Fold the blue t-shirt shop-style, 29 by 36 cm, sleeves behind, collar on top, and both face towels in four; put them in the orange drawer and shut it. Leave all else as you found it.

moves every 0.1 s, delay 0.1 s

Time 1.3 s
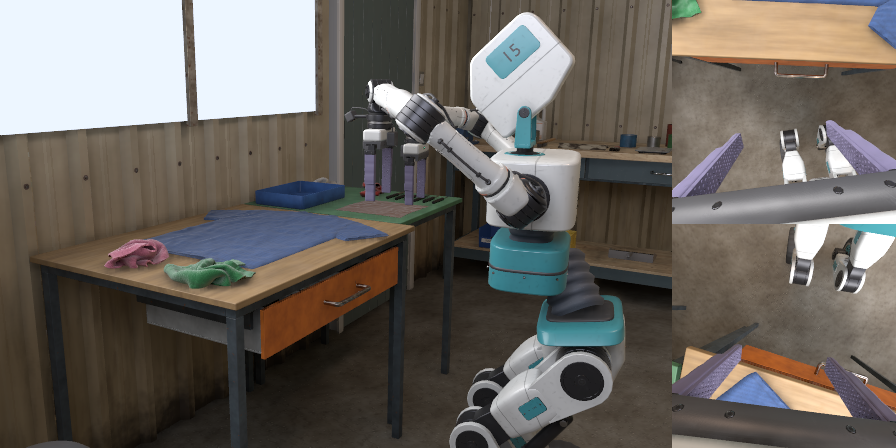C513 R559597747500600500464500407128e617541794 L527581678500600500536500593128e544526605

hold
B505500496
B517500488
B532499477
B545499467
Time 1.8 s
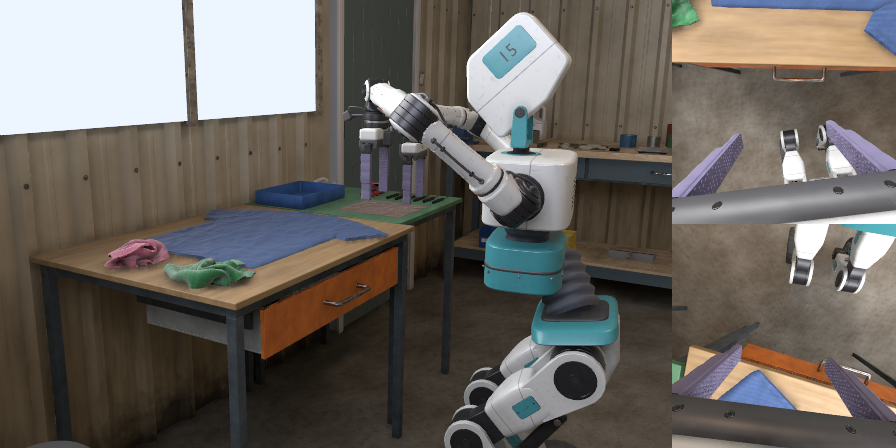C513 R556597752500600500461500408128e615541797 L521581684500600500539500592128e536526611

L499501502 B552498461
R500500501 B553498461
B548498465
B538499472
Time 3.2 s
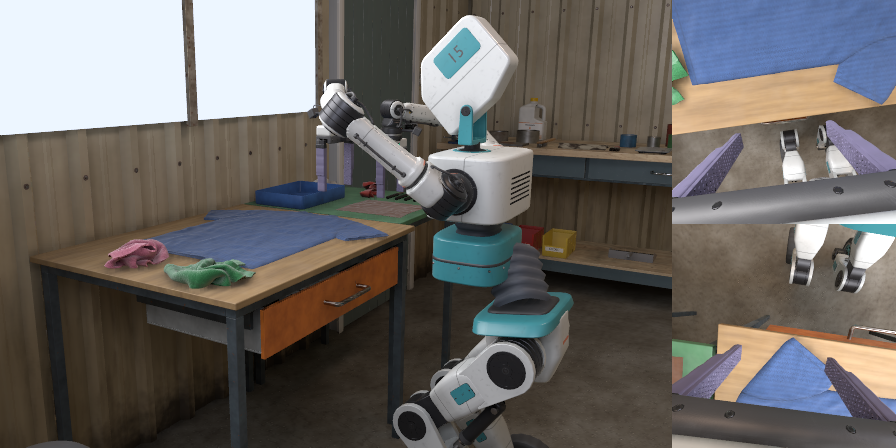C513 R543597776500600500448500415128e608541811 L499581713500600500552500585128e503526639

R500484500e500483500 L500484500e500483500
R500478500e500478500 L500478500e500478500
R500474500e500477499 L500474500e501478501
R500476500e500479499 L500476500e501479501
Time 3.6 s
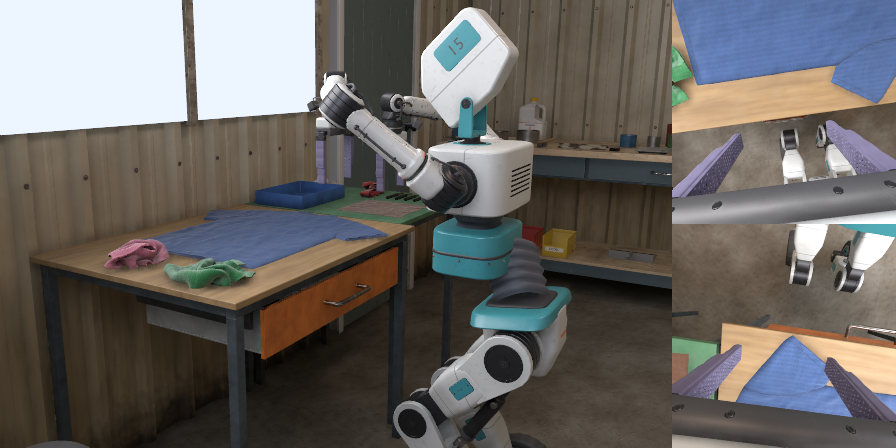C513 R543589776500600500448500415128e608532811 L499573713500600500552500585128e503517639

R500480500e500481500 L500480500e500481500
R500482500e500481500 L500482500e499481500
R500480500e500480500 L500480500e500480500
R500480500e500480500 L500480500e500480500
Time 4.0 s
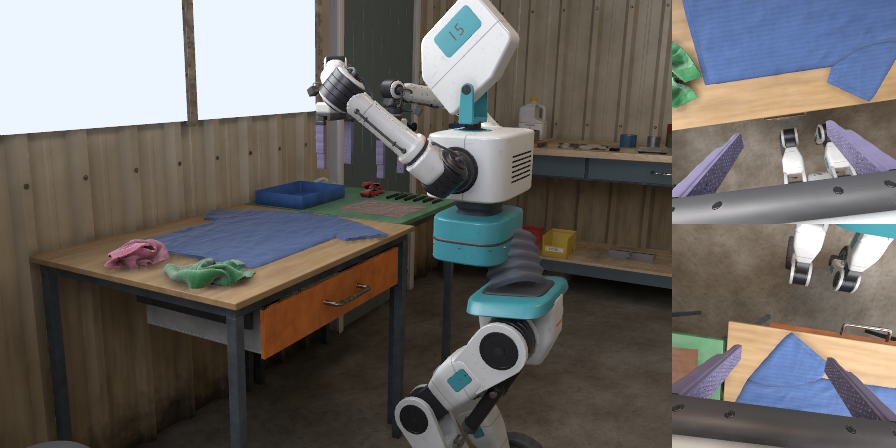C513 R543579776500600500448500415128e608524811 L499564713500600500552500585128e503509639

R500481500e500481500 L500481500e500480500
R500481500e500481500 L500481500e500480500
R500482500e500481500 L500482500e499481500
R500487500e500482501 L500487500e498482499
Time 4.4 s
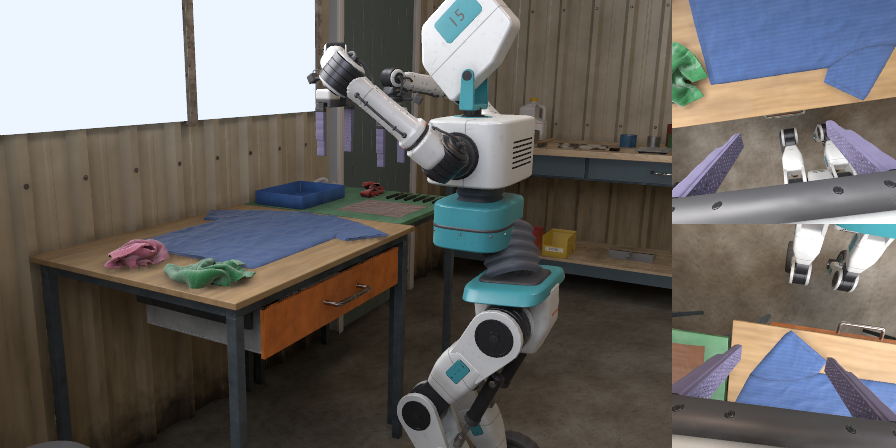C513 R543571776500600500448500415128e608515811 L499555713500600500552500585128e503500639

R500495500
L500499500
hold
hold
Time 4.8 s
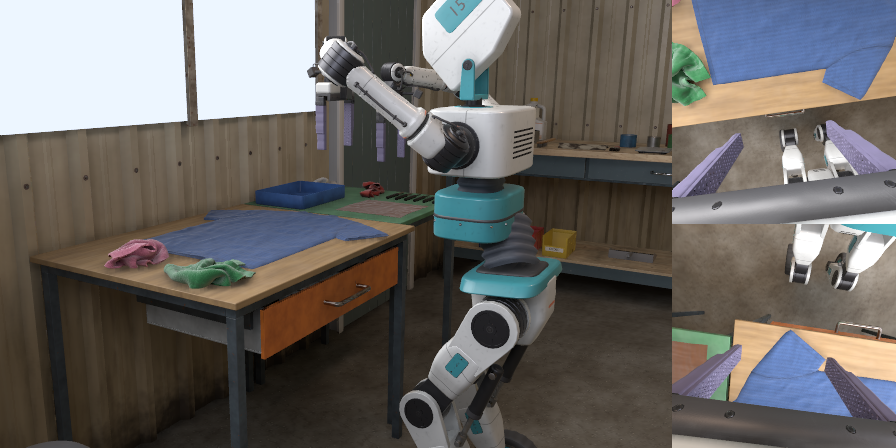C513 R543569776500600500448500415128e608513811 L499553713500600500552500585128e502497639

hold
R498506499500507500493 L490509495500493500493
R496513499500515500486 L481519490500485500486
R495516499500517500500 L478523487500483500500
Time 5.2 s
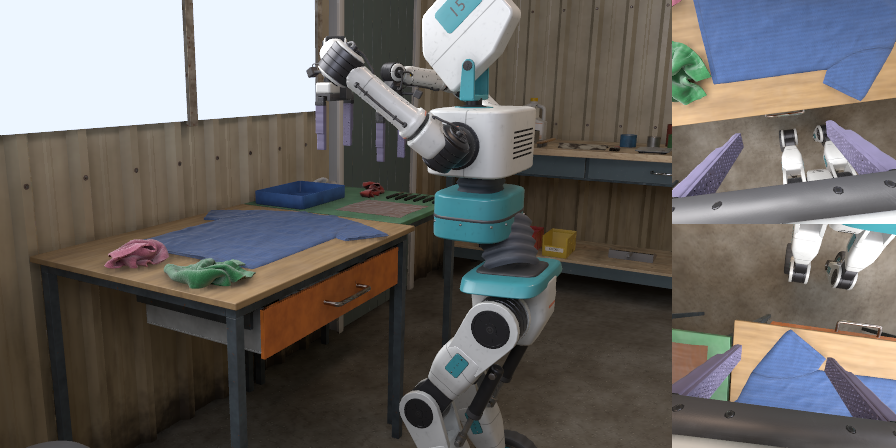C513 R542570776500600500442500419128e608513811 L496555711500600500546500589128e501499636

R496515499500517500480 L478521487500483500480
R497515499500517500500 L478521488500483500500
R496516499500517500493 L478522488500483500487e496507489
R495516498500517500500 L478522487500483500500e497506490
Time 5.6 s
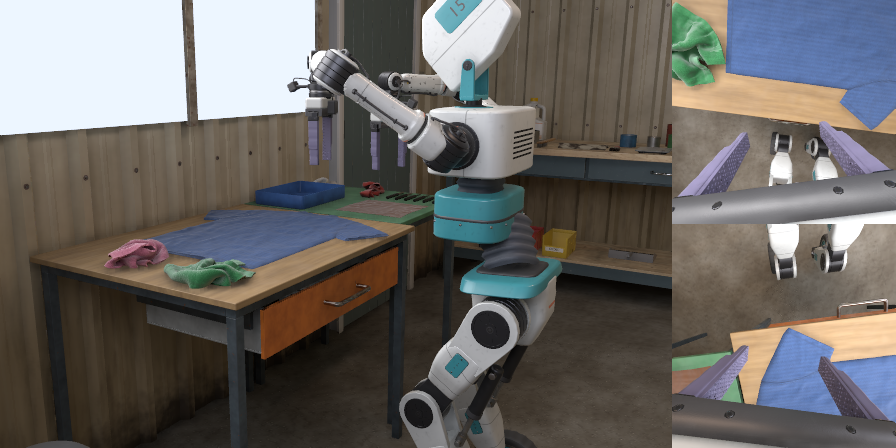C513 R541577775500600500422500437101e606514811 L486565706500600500521500598101e499503631

R496515499500516500493 L478521487500483500493
R496515499500516500500 L478521488500483500500
R496516499500517500493e497500499 L478521488500483501493
R496516499500517501500 L478521488500484501500
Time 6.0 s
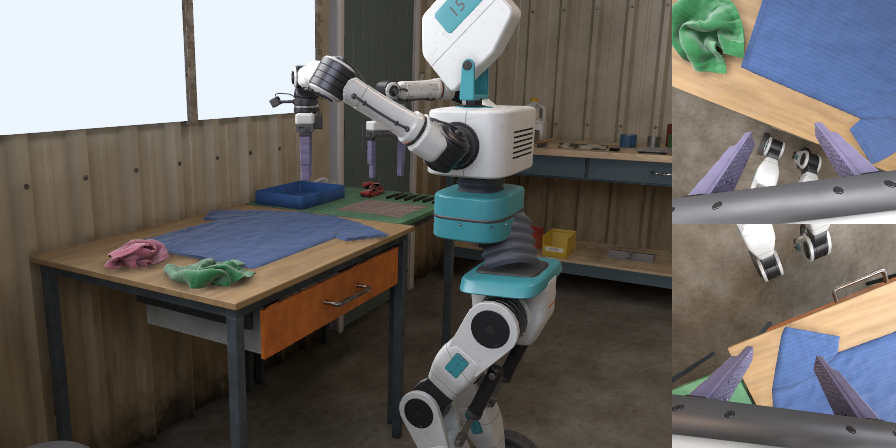C513 R539584775501600500409500459087e604515811 L476575700500600500494500600087e497507628

R496515499500517501493 L478521487500484500493
R496515499500516500500 L479521487500483500500
R496515499500516500493 L478522488500483500494
R496515499500517500500 L478521488500483501500
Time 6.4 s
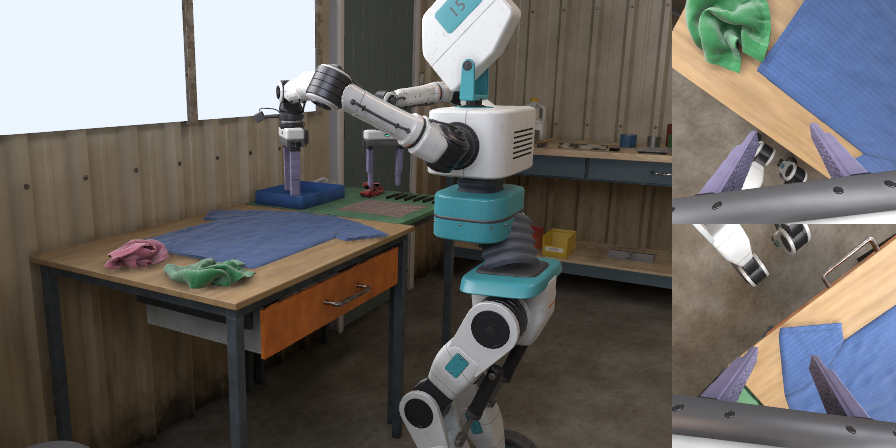C513 R537591774500600500401500484073e602517811 L467584695500600500469500595074e495512625

R496516499500517500494 L479521488500483501493
R496516499500517500500 L478521488500483500500
R496515499500517500493e494500498 L478522487500483500493e494515497
R496515499500517500500 L478521488500484501500
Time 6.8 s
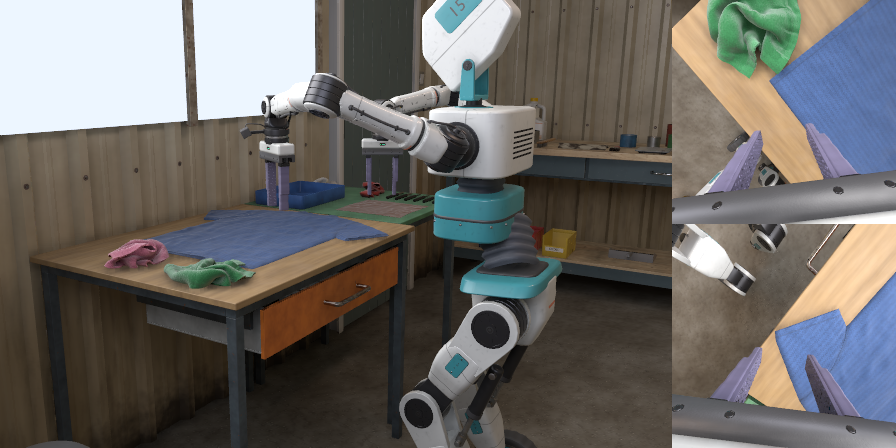C513 R535598774500600500401500510060e599518810 L457594689501600500445500583060e493517624

R496515499500516501493 L479521488500484501493
R496516499500516501500 L478521488500483500500e495515500
R496515498500517500493 L478522487500483500493
R495515499500517500500 L478522487500483500500
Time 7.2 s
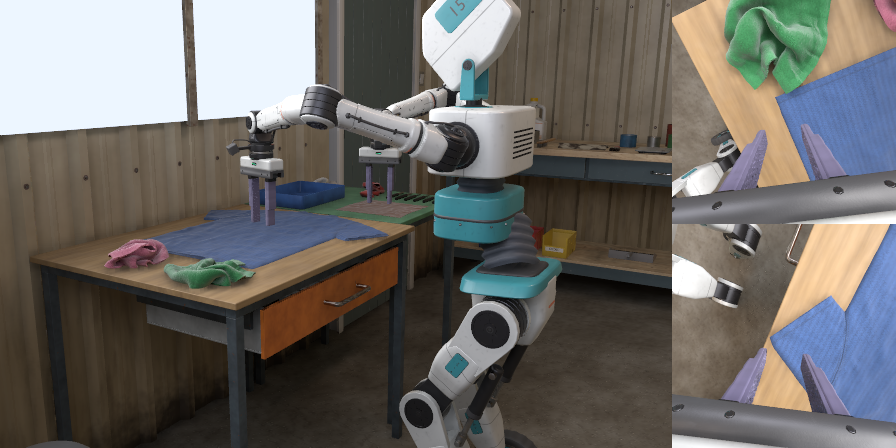C513 R533605773500600500406500535046e596519810 L448603684501600500425501567046e490524624

R496514499500515500500 L480520488500484501500
R498509500500509500500 L488512494500491501500
hold
hold
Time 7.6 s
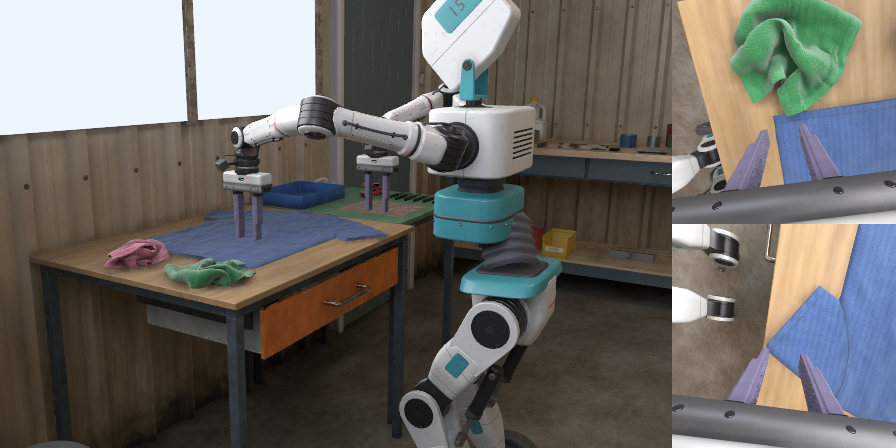C513 R532610773500600500414500552046e594521809 L441611680500600500415500552046e489527625

R500500500500500500500
R500500500
hold
hold
R501500499
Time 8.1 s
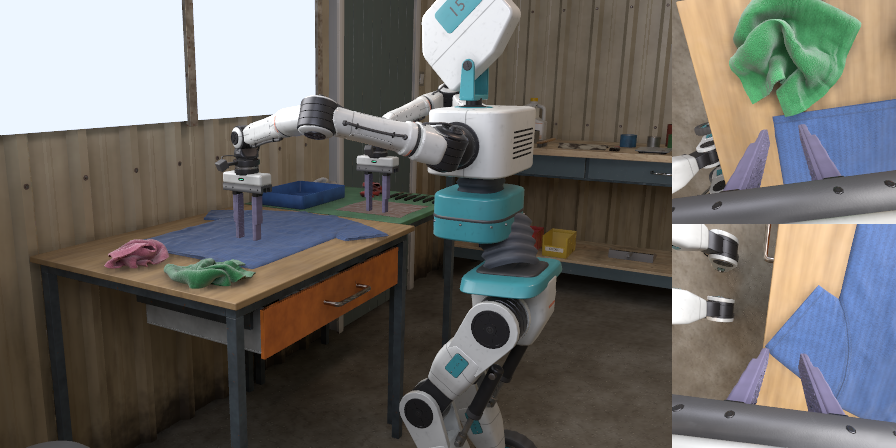C513 R532610773500600500414500552046e594521809 L441610680500600500415500552046e489527625

hold
R500499500
hold
hold
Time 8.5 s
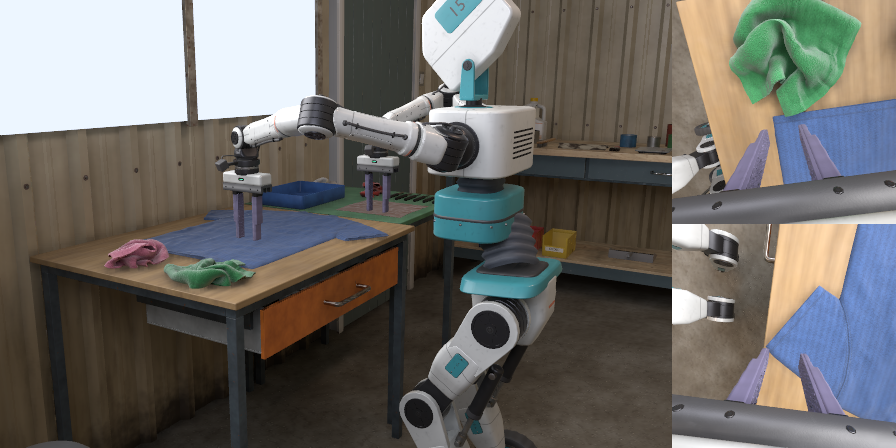C513 R532610773500600500414500552046e594521809 L441610680500600500415500552046e489527625

R499520502 L501519508500499500500
R499538503e493515502 L502537514
R499536503e493513501 L502536511
R500523501500500501500 L501523504
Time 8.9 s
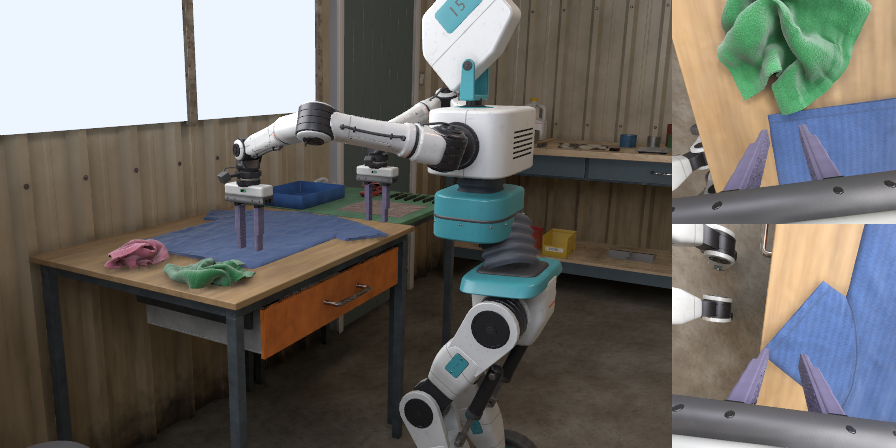C513 R532622774501600500414501552046e591526809 L441622684500600499414501552046e488532629

R501517499 L500516500
R500515500 L500515500501500500500
R499510500 L500511500
R500503500
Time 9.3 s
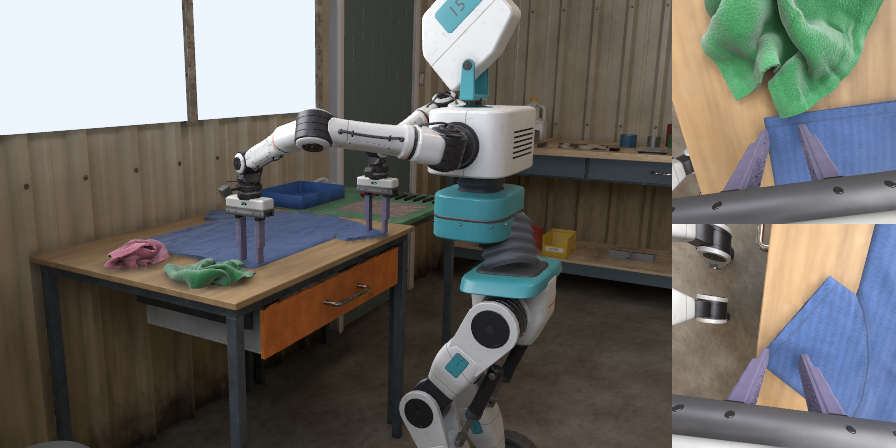C513 R532628774500600500414500552046e590529810 L441628684500600500414500552046e487535630

hold
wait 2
R500501500 L500501500
R500503500 L500503500
R500504500 L500504500
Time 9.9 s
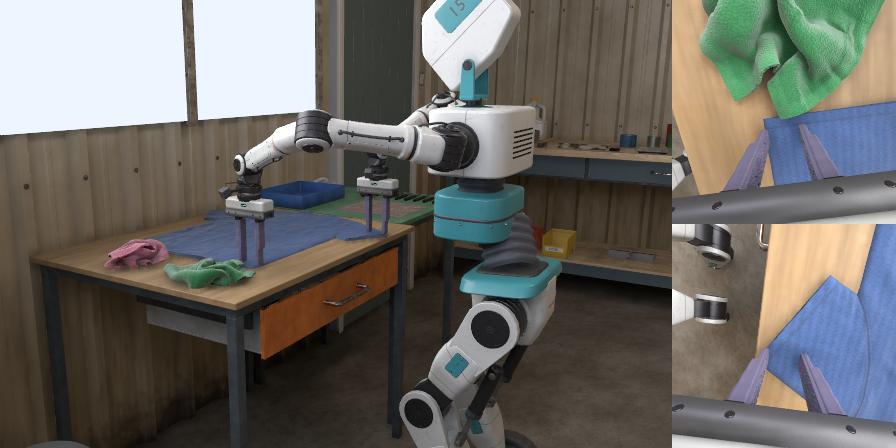C513 R532628774500600500414500552046e590529810 L441628684500600500414500552046e487535630

R500504500 L500504500
R500504500 L500504501
R500504500 L500505501
R500504500 L500506500
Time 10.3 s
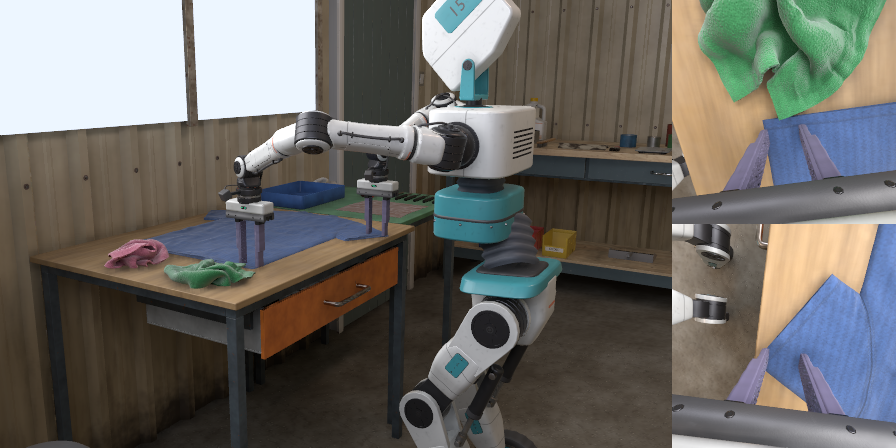C513 R532630774500600500414500552046e589530810 L441630684500600500414500552046e487536630

L500507500
hold
L501506500
R500504500500501499500
L501505500499500499500
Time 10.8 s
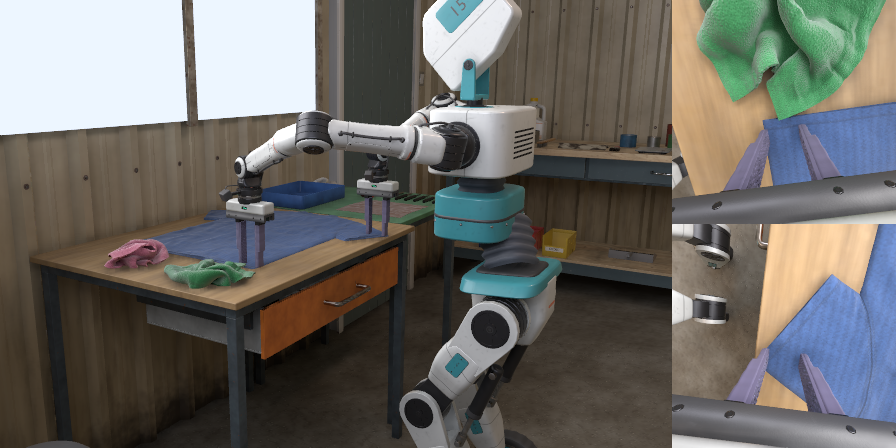C513 R532630774500600500415500552046e589530810 L441630684499600501414499552046e487536630

hold
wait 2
R500504500500500500493 L501505500500500499494
R500503500
hold
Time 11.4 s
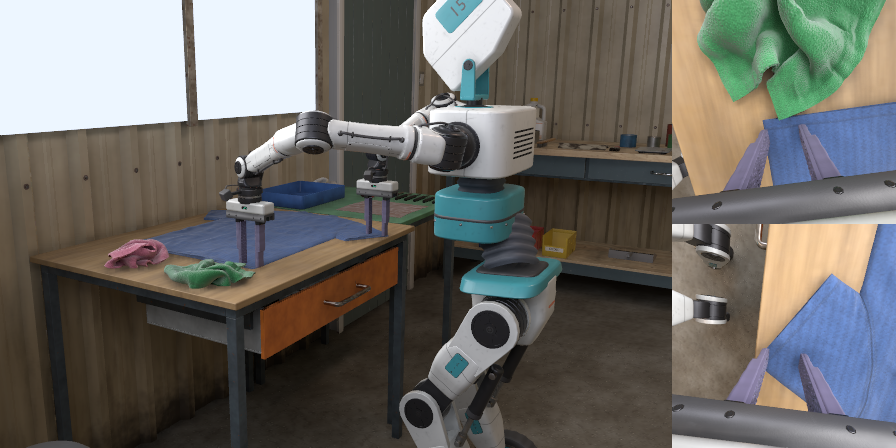C513 R532630774500600500415500552046e589530810 L441630684499600500414499551046e487536630

R500503500500500500490
hold
R501503500500500500510
hold
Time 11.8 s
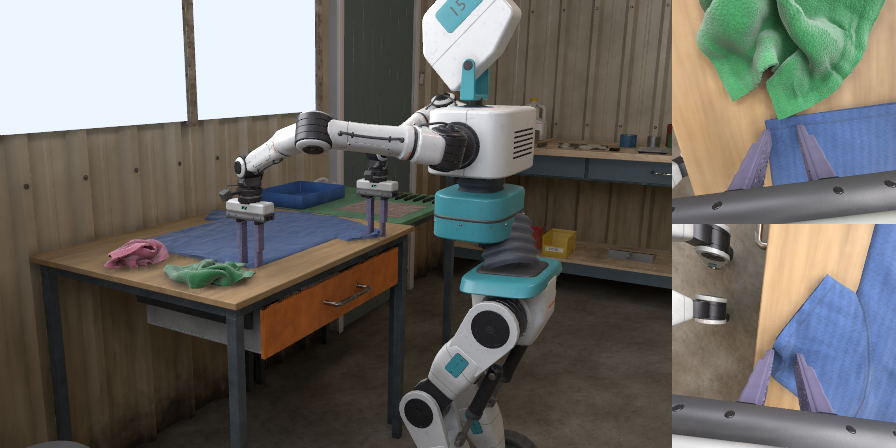C513 R532630774500600500415500552032e589530810 L441630684499600500414499551040e487536630

hold
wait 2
R500504500
hold
hold
